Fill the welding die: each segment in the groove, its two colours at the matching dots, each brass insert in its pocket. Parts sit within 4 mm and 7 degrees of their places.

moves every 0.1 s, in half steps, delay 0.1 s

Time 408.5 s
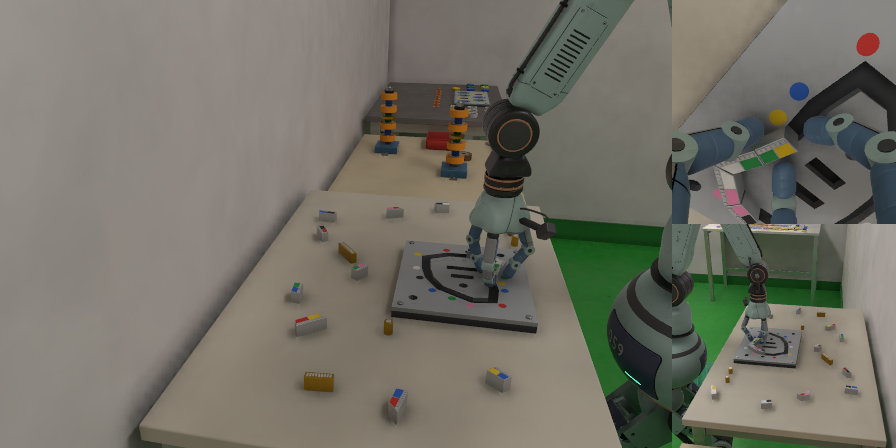C524 R565607454503600506400503494033t500476647i522513647m479512647e613472441

R497466483500474500500i497498499
R494472468500452500500
R492484456498432501500
R488494446497418499500
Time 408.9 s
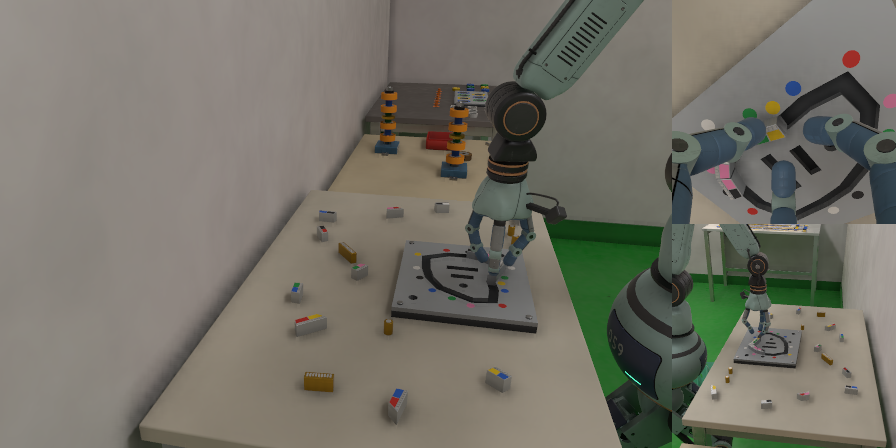C524 R564601450501600507403503474030t500477647i520512647m480511647e619471440

R488498442497410499500
R488500439497406499500
R490500438497406499500
R488500439497408499500
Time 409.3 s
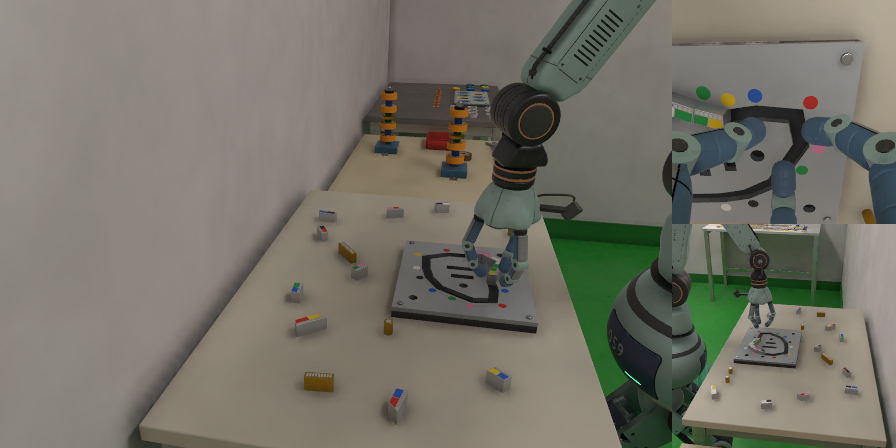C524 R562600436497600505446503416030t500477647i520511647m480511647e619471439

R487500440498408497500
R488500439498406497500
R488502439499406498500
R487500437497406499500
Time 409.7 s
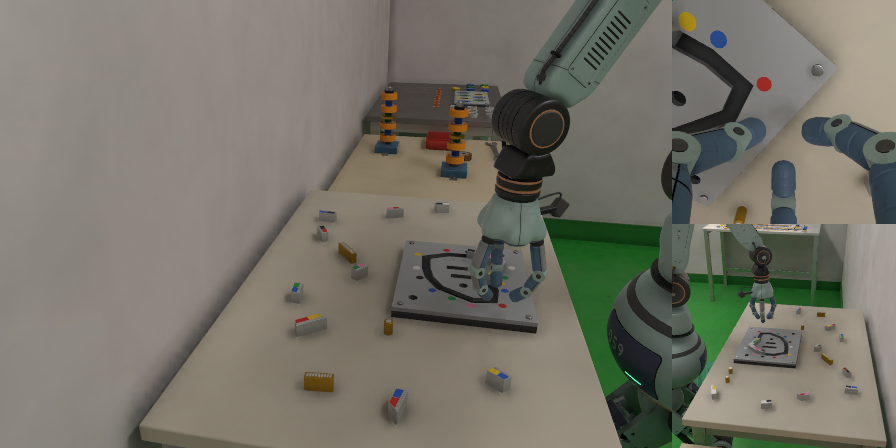C524 R559600424497600502504503400030t500477647i520511647m480511647e617471437

R485500438498408497500
R487502440498408497500
R488504439499406498500
R488506439499408498500
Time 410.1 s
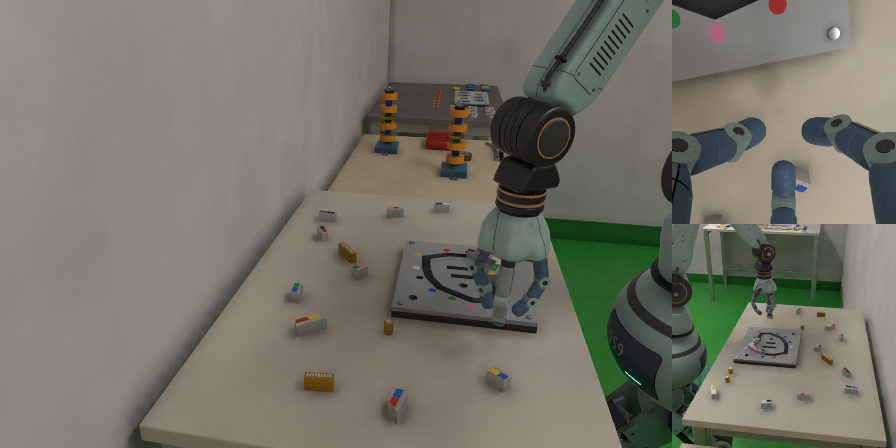C524 R556601409498600500574501432030t500477647i520511647m480511647e611473433

R488510439501406497500
R489514444501412497500
R489516448500420500500
R491514459500436500500
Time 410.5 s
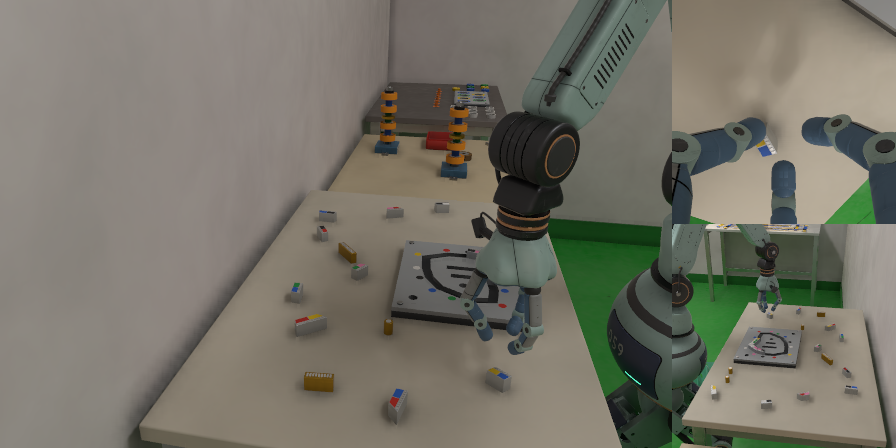C524 R554603396500600501600500493030t500477647i520511647m480511647e604477427

R494512471500456500500
R496506486497478499500
R499502494497492499500
R500500500
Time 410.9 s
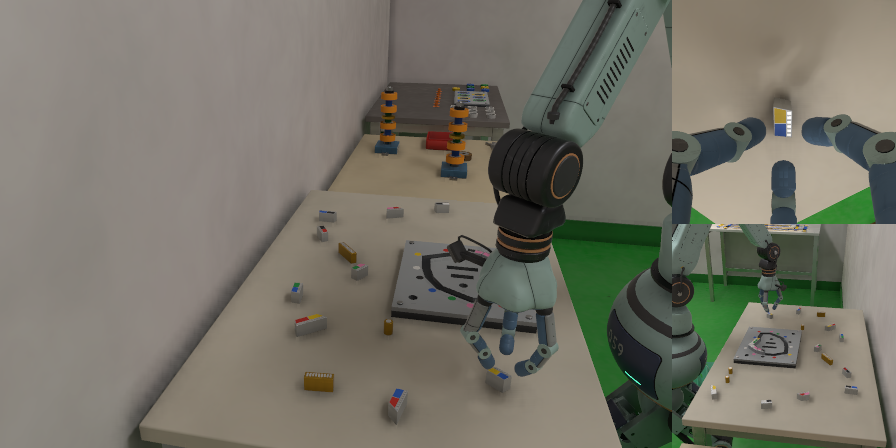C524 R553605391500600500598500522030t500477647i520511647m480511647e602478425

R500500500500500500500
R500500500
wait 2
R501506502
R501512502
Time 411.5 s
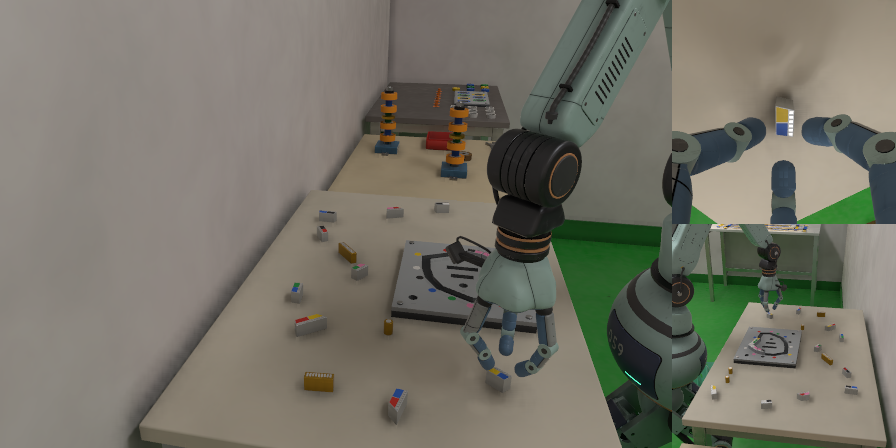C524 R553605391500600500598500522030t500477647i520511647m480511647e602478425

R500522500501502502500
R498528501
R498528501
R500522500t500503500i498499500m503499500
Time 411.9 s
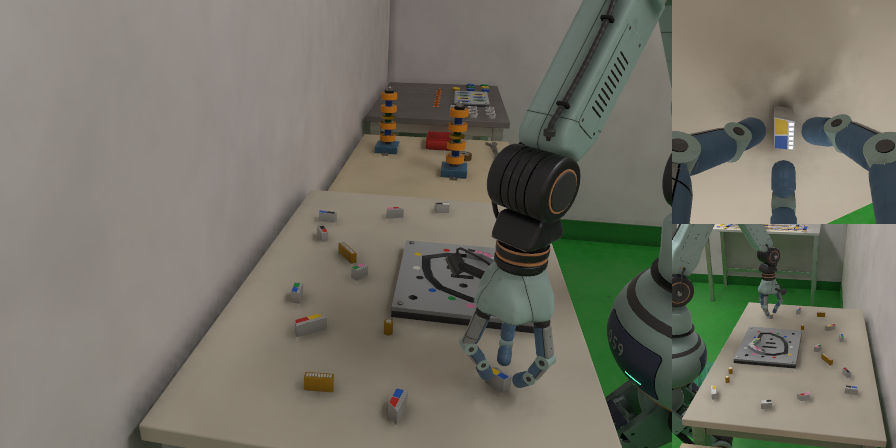C524 R553610391499600501598500521030t500477647i520511647m480511647e599480423

R500512500t500505500i496498500m505497500
Rt500505500i496498500m505497500
Rt500505500i496497500m505497500
Rt500505500i496497500m504498500
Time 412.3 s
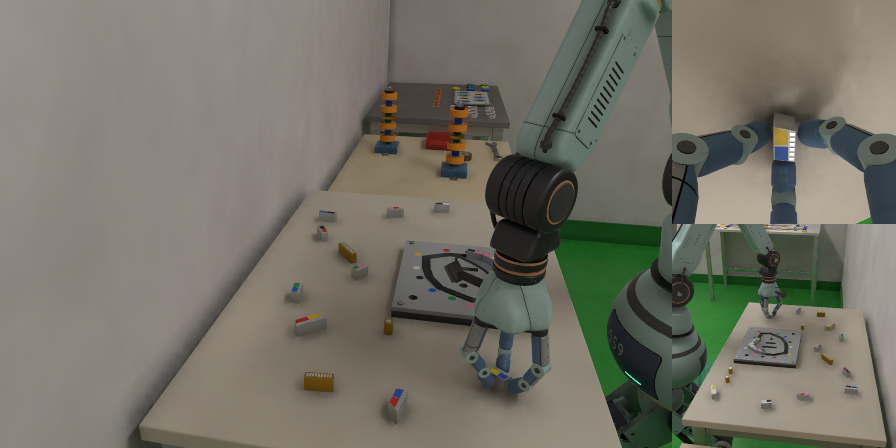C524 R553612391499600501598501521021t500482647i516510647m484509647e597481422

Rt500502499i497498499m504498498
Rt500505498i493496497m508496496
Rt500508496i490495494m511494494
Rm509495495
